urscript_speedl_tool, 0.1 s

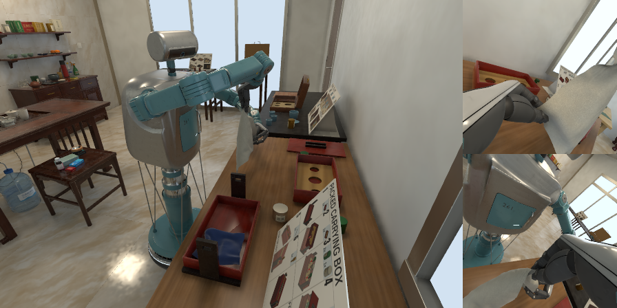R 50 312 1010, 0 100 0, -45 0 90, 0, tips 11 39 125, 20 44 123, 2 48 126. L 103 504 1089, -53 30 -79, -83 -3 55, 0, tips 15 -44 125, 26 -49 125, 4 -48 126. Base. Camera 664, -1 47 88, 100 3 0

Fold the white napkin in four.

speedl(in_tool([0.016, -0.015, -0.006, 0.03, 0.01, 0.97]), a=5) # right
rq_move(255) # right
set_thumb([0.000, 0.000, 0.000]) # right
set_index([0.000, 0.000, 0.000]) # right
set_middle([0.000, 0.000, 0.000]) # right
speedl(in_tool([0.037, 0.038, -0.050, 0.02, -0.32, -0.10]), a=5) # left
rq_move(255) # left
set_thumb([0.000, 0.000, 0.000]) # left
set_index([0.000, 0.000, 0.000]) # left
set_middle([0.000, 0.000, 0.000]) # left
set_base([0.000, 0.000, 0.00])
